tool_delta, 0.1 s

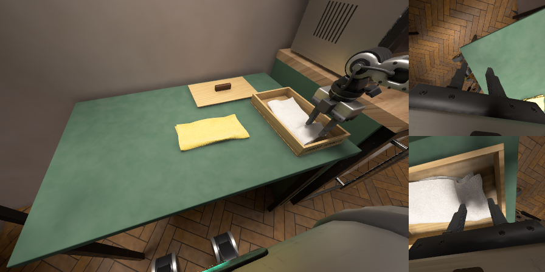R 377 357 354, 0 100 0, 32 0 -95, 46. L -402 243 68, 0 100 0, 33 0 94, 40. Base. Head -17 49. Camera 414, 0 75 66, 100 0 0

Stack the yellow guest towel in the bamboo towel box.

R498499465500499487500 L500499500 B500500500
